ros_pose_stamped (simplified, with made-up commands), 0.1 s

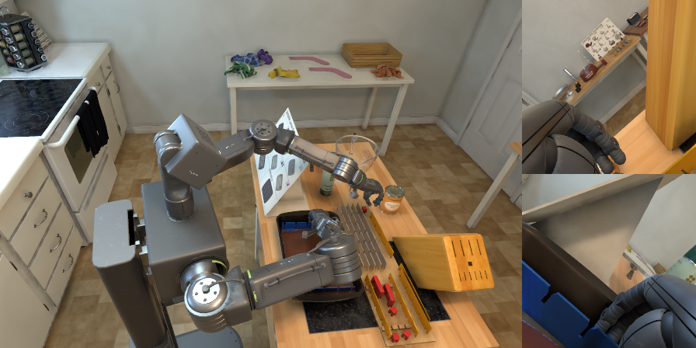R 530 141 946, 8 32 -94, 26 91 33, 12, tips 12 27 104, 20 52 105, 5 51 104, -8 33 54, -18 33 48. L 713 65 1076, 20 -5 -98, -95 22 -21, 6, tips 12 -30 104, 20 -48 105, 5 -49 105, -8 -34 56, -18 -33 50. Base. Camera 41 -575 1894, 27 72 -64, 94 -33 3
right_pose: {position: {x: 0.5302, y: 0.1407, z: 0.9459}, orientation: {x: 0.134, y: 0.977, z: 0.168, w: 0.016}}
right_gripper: {position: 0.0122}
right_thumb: {thumb_x: 0.0122, thumb_y: 0.0266, thumb_z: 0.1043}
right_index: {index_x: 0.0198, index_y: 0.0518, index_z: 0.1050}
right_middle: {middle_x: 0.0055, middle_y: 0.0510, middle_z: 0.1038}
right_ring: {ring_x: -0.0079, ring_y: 0.0334, ring_z: 0.0544}
right_little: {little_x: -0.0181, little_y: 0.0329, little_z: 0.0482}
left_pose: {position: {x: 0.7132, y: 0.0645, z: 1.0763}, orientation: {x: -0.620, y: 0.778, z: -0.081, w: 0.063}}
left_gripper: {position: 0.0058}
left_thumb: {thumb_x: 0.0123, thumb_y: -0.0300, thumb_z: 0.1043}
left_index: {index_x: 0.0200, index_y: -0.0481, index_z: 0.1051}
left_middle: {middle_x: 0.0051, middle_y: -0.0488, middle_z: 0.1048}
left_ring: {ring_x: -0.0083, ring_y: -0.0342, ring_z: 0.0558}
left_little: {little_x: -0.0181, little_y: -0.0332, little_z: 0.0500}
base: {forward: 0.0000, left: 0.0000, turn_left: 0.000}

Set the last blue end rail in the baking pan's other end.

right_pose: {position: {x: 0.5304, y: 0.1422, z: 0.9460}, orientation: {x: 0.133, y: 0.977, z: 0.167, w: 0.016}}
right_gripper: {position: 0.0155}
right_thumb: {thumb_x: 0.0123, thumb_y: 0.0262, thumb_z: 0.1037}
right_index: {index_x: 0.0203, index_y: 0.0522, index_z: 0.1053}
right_middle: {middle_x: 0.0056, middle_y: 0.0580, middle_z: 0.1068}
right_ring: {ring_x: -0.0079, ring_y: 0.0334, ring_z: 0.0551}
right_little: {little_x: -0.0181, little_y: 0.0329, little_z: 0.0489}
left_pose: {position: {x: 0.7133, y: 0.0648, z: 1.0762}, orientation: {x: -0.620, y: 0.778, z: -0.081, w: 0.063}}
left_gripper: {position: 0.0061}
left_thumb: {thumb_x: 0.0123, thumb_y: -0.0298, thumb_z: 0.1043}
left_index: {index_x: 0.0200, index_y: -0.0483, index_z: 0.1051}
left_middle: {middle_x: 0.0050, middle_y: -0.0490, middle_z: 0.1050}
left_ring: {ring_x: -0.0083, ring_y: -0.0342, ring_z: 0.0559}
left_little: {little_x: -0.0179, little_y: -0.0332, little_z: 0.0501}
base: {forward: 0.0001, left: 0.0000, turn_left: 0.001}
